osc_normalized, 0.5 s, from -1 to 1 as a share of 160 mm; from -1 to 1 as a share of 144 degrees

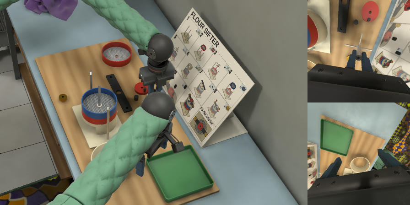R 859 -54 216, -1 0 -100, -55 -84 0, 110. L 873 298 115, -1 0 -100, 91 41 -1, 17. Base. Camera 779 -906 1369, 5 68 -73, 100 0 7

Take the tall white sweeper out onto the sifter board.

[0.000, 0.000, 0.000, 0.000, 0.000, 0.000, -1.00, 0.005, 0.002, -0.216, 0.000, 0.000, 0.000, 1.00, 0.000, 0.000, 0.000]
